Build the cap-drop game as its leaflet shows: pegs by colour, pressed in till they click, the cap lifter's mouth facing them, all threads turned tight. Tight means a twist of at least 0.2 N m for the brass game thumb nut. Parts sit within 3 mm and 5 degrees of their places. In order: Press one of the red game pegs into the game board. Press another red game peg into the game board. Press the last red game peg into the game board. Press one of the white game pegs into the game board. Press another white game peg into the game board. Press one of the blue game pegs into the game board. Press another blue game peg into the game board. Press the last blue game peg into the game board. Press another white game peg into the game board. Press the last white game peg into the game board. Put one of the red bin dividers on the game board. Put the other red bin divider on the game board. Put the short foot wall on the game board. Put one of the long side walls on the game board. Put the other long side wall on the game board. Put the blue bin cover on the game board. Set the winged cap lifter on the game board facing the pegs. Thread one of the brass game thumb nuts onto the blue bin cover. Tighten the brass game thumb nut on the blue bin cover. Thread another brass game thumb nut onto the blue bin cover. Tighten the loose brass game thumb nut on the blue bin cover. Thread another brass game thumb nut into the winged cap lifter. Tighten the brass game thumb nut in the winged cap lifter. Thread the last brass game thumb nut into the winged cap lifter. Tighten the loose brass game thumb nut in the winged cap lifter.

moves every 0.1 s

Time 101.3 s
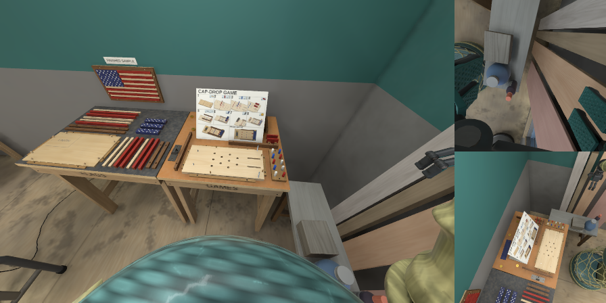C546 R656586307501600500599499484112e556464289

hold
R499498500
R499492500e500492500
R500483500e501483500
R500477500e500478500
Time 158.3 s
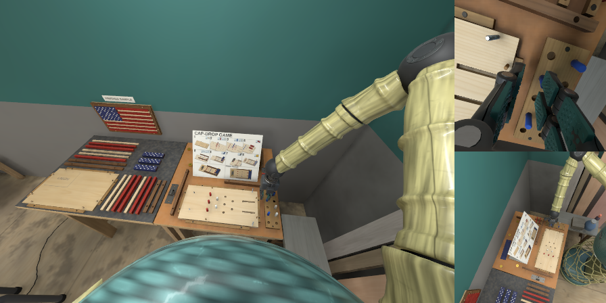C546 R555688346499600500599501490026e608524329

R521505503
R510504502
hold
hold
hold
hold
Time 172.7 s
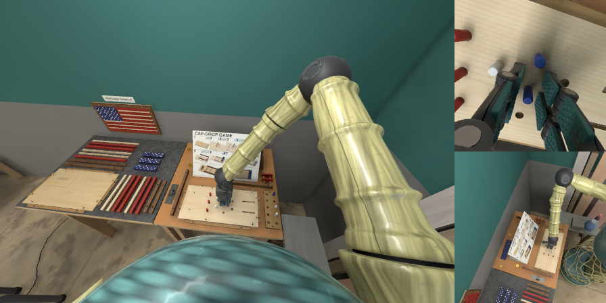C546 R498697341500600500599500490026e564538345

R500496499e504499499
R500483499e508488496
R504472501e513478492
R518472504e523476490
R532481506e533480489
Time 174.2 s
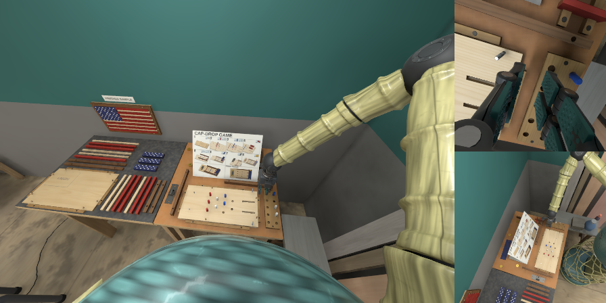C546 R551684352500600500599500490026e612525327

R542505509e528504486
R535508507e522506490
R523510505e513508496
R511509503
R504505501
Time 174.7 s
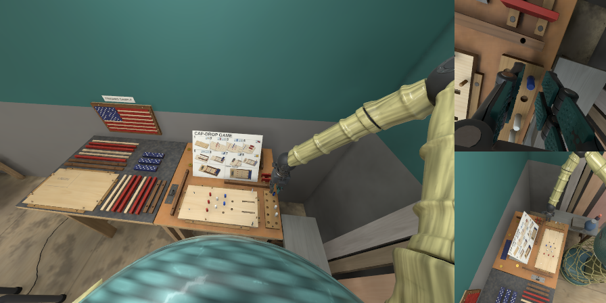C546 R569689355500600499599500490026e622528323

hold
hold
hold
R500509500
R500517500
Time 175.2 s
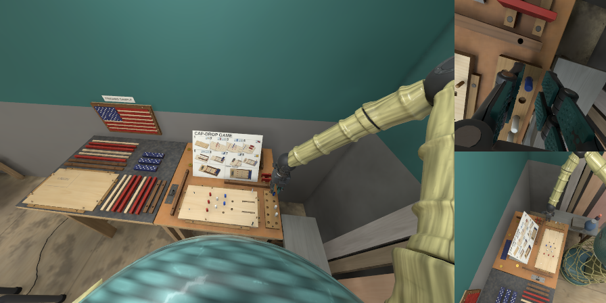C546 R570691356500600500599500490026e622529324

R500519500
R500515500
R500509500e500508503
hold
hold
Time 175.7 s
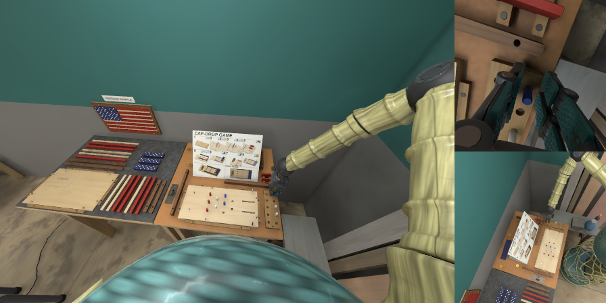C546 R570697355500600500599500490026e621534326

R499499500500500500474
hold
hold
hold
R500498500
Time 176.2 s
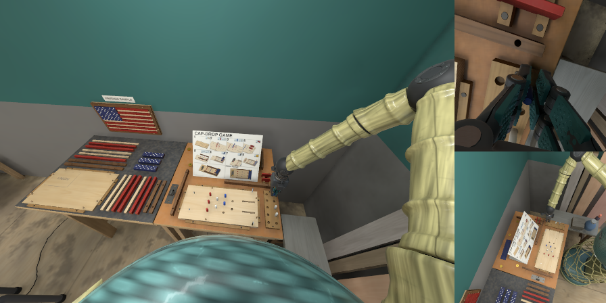C546 R570697355500600500599500490011e621534326

R500488500
R497478499
R484477494e497483495
R470483489
R459490485
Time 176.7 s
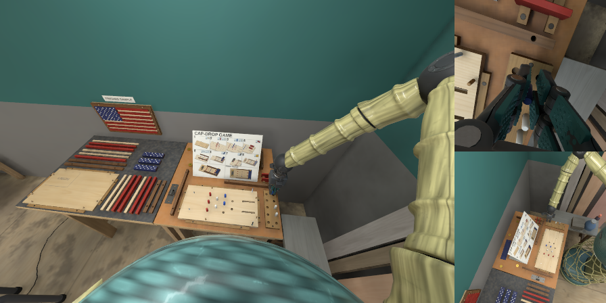C546 R563688353500600500599500490011e618527325

R451495483e466495516
R449498482e465500517
R450500482e465503517
R450500481e465504516
R449500482e465505515
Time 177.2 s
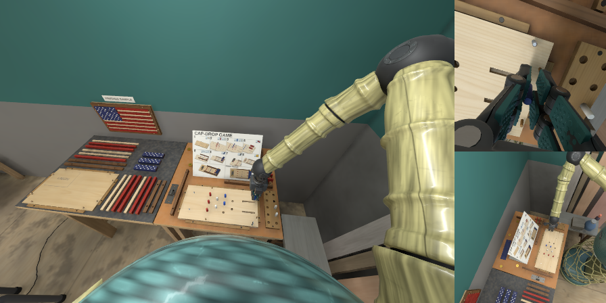C546 R537687344500600500599499490011e598526334

R449500482e463506515
R449500481e462507514
R450500482e462508512
R451502482e461510511
R455504484e463512510
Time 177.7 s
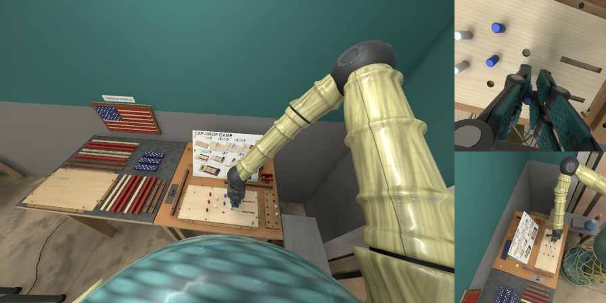C546 R510687334501600500599499490011e577530341

R461507486e468514509
R472510490
R484511494
R494507498
hold
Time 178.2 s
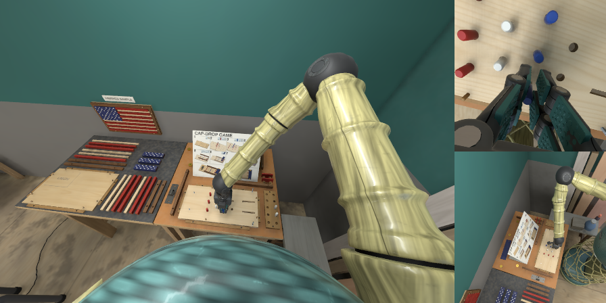C546 R497692329500600500599500490011e566536345

hold
hold
R500502500
R500504500
R500505500
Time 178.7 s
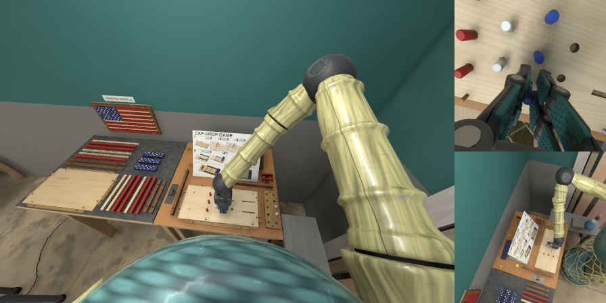C546 R497693330500600500599500490011e566537345

R500505500
R500506500
R500507500
R500508500
R500509500
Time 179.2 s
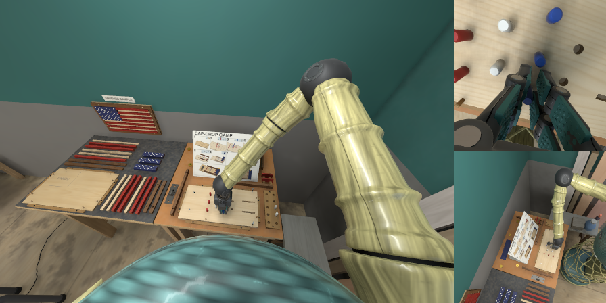C546 R497696330500600500599500490011e565540346

R500509500
R500509500
hold
hold
R500500500
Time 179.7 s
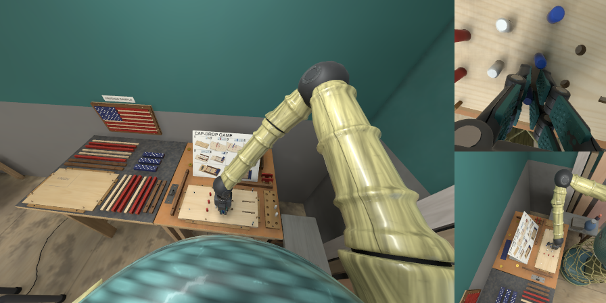C546 R497697330500600499599500490011e564541346

R500496499
R500495499
hold
hold
hold
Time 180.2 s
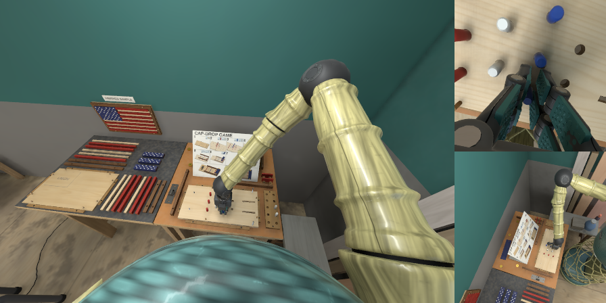C546 R497696329500600500599500490011e564540346

R500500500
R500501500500500500515
hold
hold
hold
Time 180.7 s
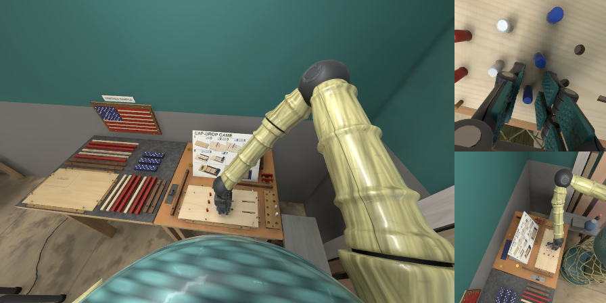C546 R497697329500600500599500490026e564540346

R500498500
R500486500e506489497
R503474500e511479493
R519476499e521476491
R537486497e531481490
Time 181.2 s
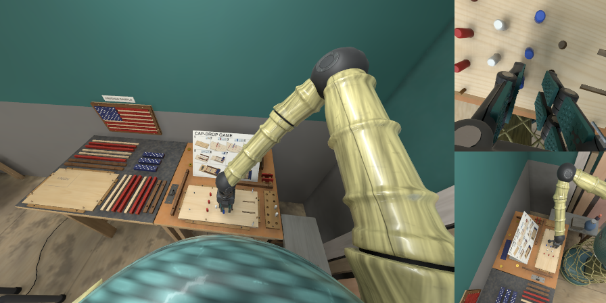C546 R502688329500600500599500490026e569533344

R549493497e540486489
R553497497e543490488
R554499497
R554500497
R554500497
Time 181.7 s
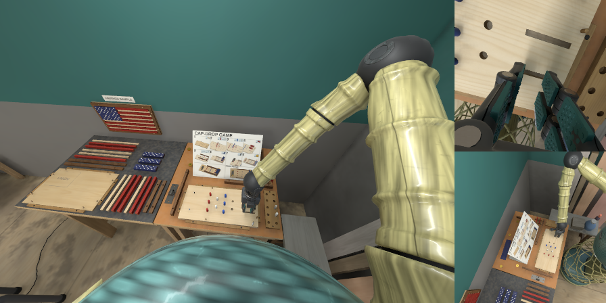C546 R531687328500600500599500490026e592527336

R555500497
R554501496
R553501497
R549501498
R544503498
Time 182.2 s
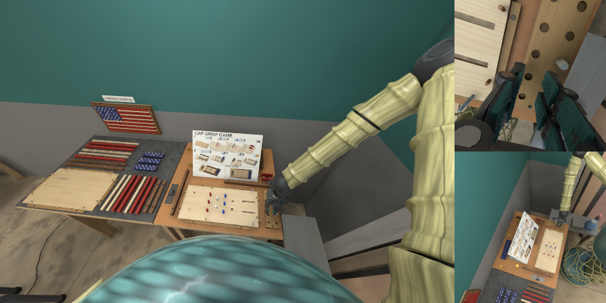C546 R559687326499600500599501490026e613523326

R531505498
R520506499
R509504500
R502501500
hold
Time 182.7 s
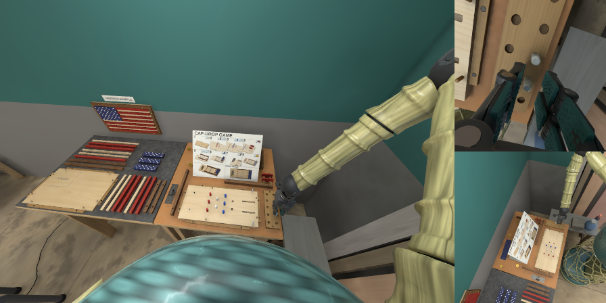C546 R567689325500600500599500490026e620523322

hold
R499508500
R499516500
R499519500
R500516500
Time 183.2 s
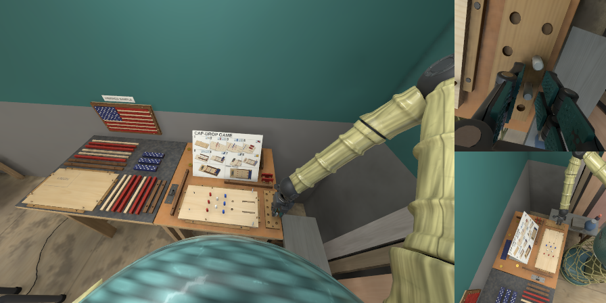C546 R566696325500600499599500490026e621529324

R500509499
hold
hold
R499499500500500500474
hold
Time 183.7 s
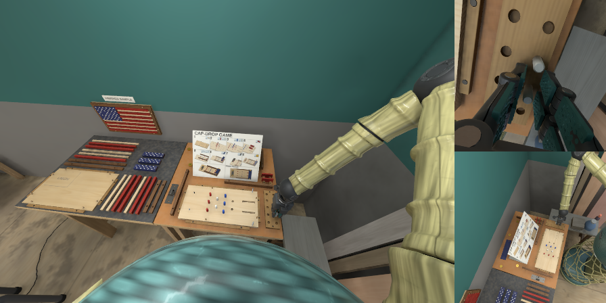C546 R566697325500600499599500490013e622532325

hold
hold
R500498500
R500488500
R497479501e492476495
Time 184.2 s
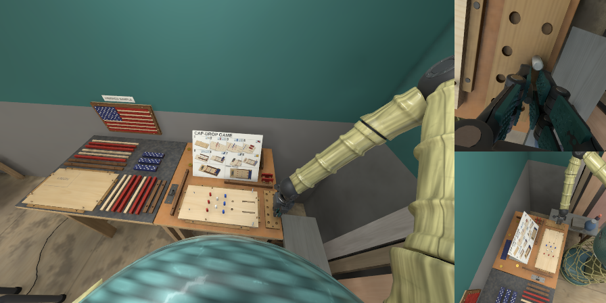C546 R566694325500600500599500490011e621530324

R486478504e481476501
R473483509e472483508
R461490514e465492515
R455495517e461498518
R453498516e460502519
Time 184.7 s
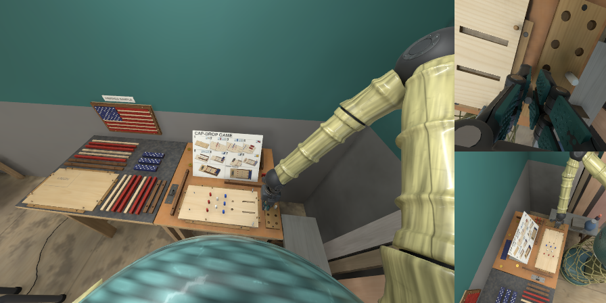C546 R551687331501600499599499490011e606522329

R453499516
R453499516
R452500516
R453501516e468509512
R454502516e470510511
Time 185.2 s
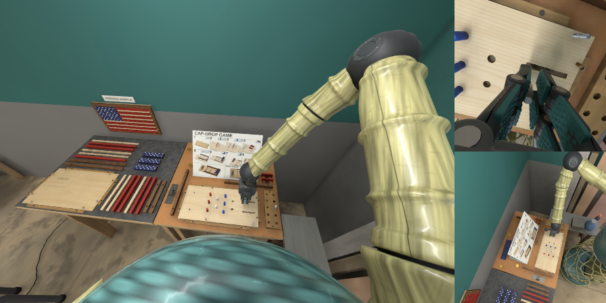C546 R523687341501600499599499490011e585525337

R459505514e472512511
R465507512e475513510
R476510509e483513508
R487510505e490512506
R495506502
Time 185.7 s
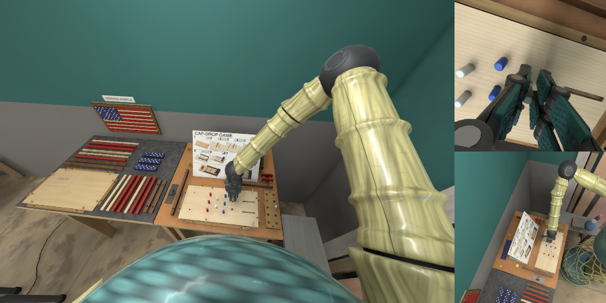C546 R510692345500600499599500490011e574532342

hold
hold
hold
hold
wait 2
R501500500
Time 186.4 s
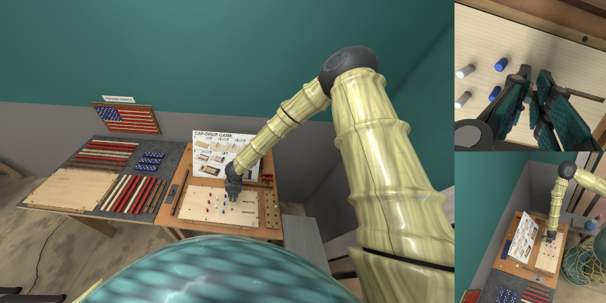C546 R509692346500600500599500490011e573532342

hold
hold
hold
R500503498
R500505497
R500505498
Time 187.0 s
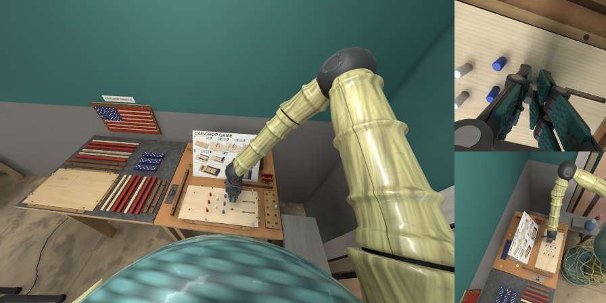C546 R510694345500600500599500490011e573533343

R501505500
R501506500
R500507500
R500509500
R500509500
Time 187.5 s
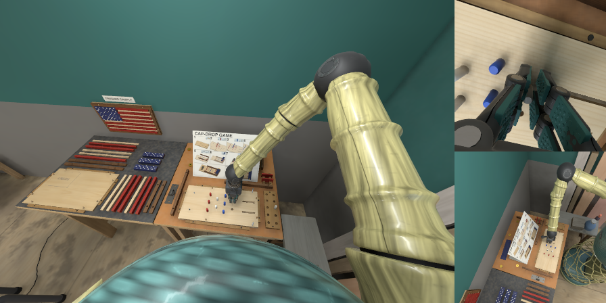C546 R510697345500600500599500490011e572536344

R500509500
R501510500
hold
R501506500
R500501500
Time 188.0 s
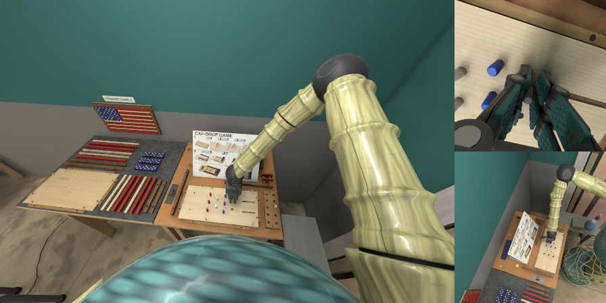C546 R510698345500600499599500490011e572537344

R500497500
R500496500
hold
R500496499
hold
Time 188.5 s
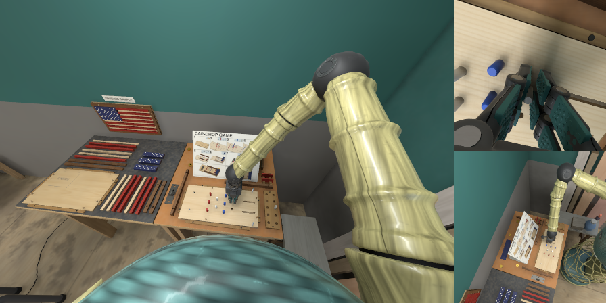C546 R510697345500600500599500490011e571536344

hold
hold
hold
R500500500e504502500
R500501500500500500515
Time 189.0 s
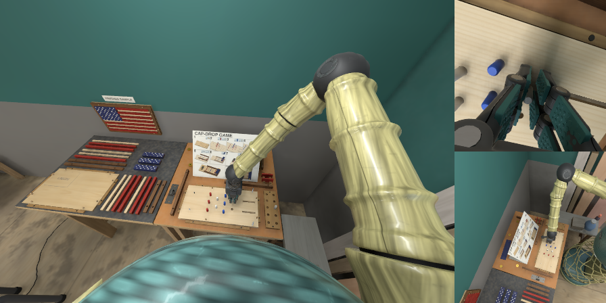C546 R510697345500600500599500490011e572536344

hold
hold
hold
R500498499
R500486500
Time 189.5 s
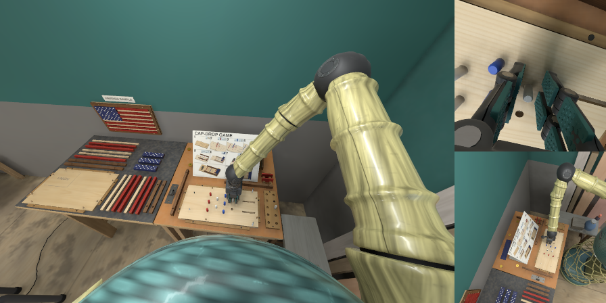C546 R510696345500600500599500490026e572536344

R503474500
R519475497e521477489
R537485492e533483488
R549494492e538488487
R554498492e539490486
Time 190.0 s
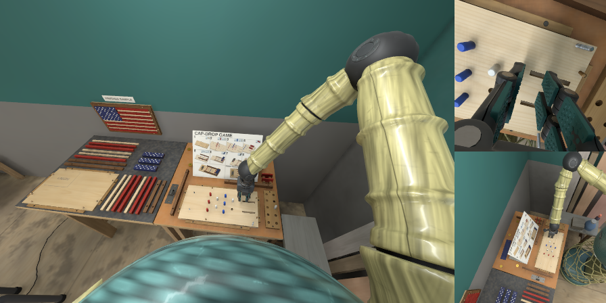C546 R526687342500600500599500490026e584525338

R554500491e538492486
R553500490e539493484
R553500490e537493483
R554501490e537494482
R551502492e534495482
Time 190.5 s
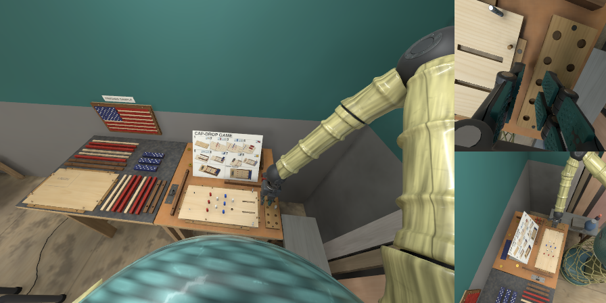C546 R556688337499600500599501490026e606522329

R543503493e528497484
R531504495
R520505497
R509504499
hold
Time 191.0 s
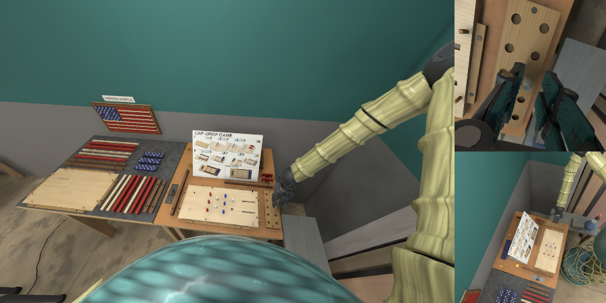C546 R568689335500600500599500490026e616522323

hold
hold
hold
R500508500
R499516500
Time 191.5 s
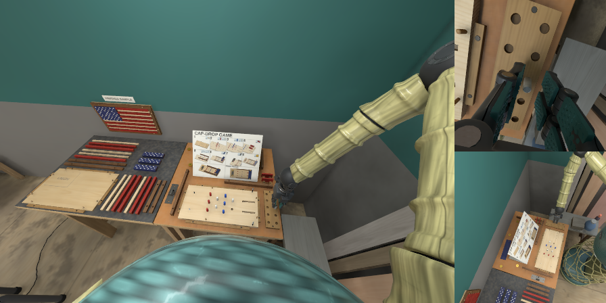C546 R568692335500600500599500490026e616523324

R499518500
R499515501
R500509500
hold
hold
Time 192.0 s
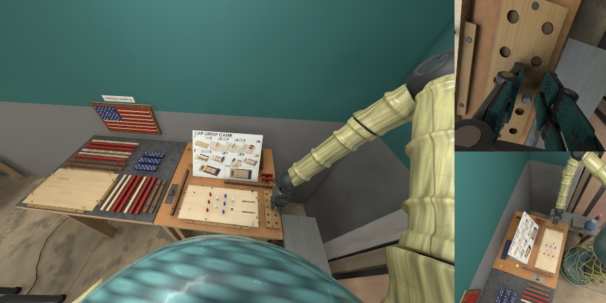C546 R568697335500600500599500490026e617529327

R499500499500500500474
R499500500
hold
hold
R500498499
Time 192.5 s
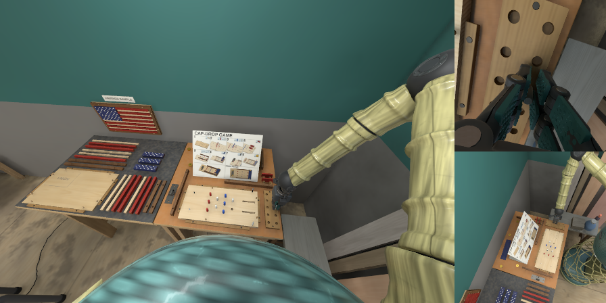C546 R568697335500600500599500490011e617530327

R500488499
R497479500
R481481500
R463490499
R451496499
